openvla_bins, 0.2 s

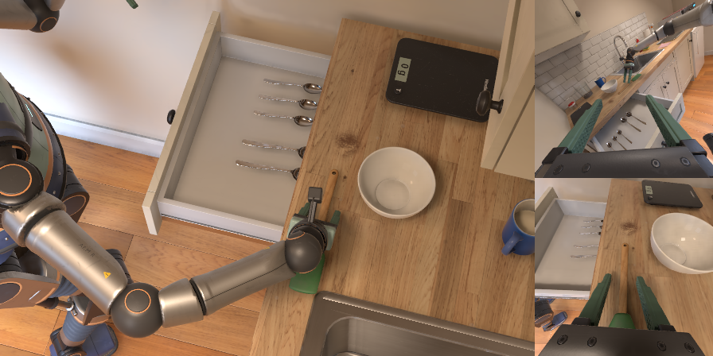R 104 66 1708, 21 -26 94, 96 26 -14, 46. L -225 -367 1711, 61 78 -16, -78 62 9, 80. Camera 1740, 0 -46 -89

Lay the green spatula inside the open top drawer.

128 129 131 128 127 126 146 128 128 128 128 128 128 255
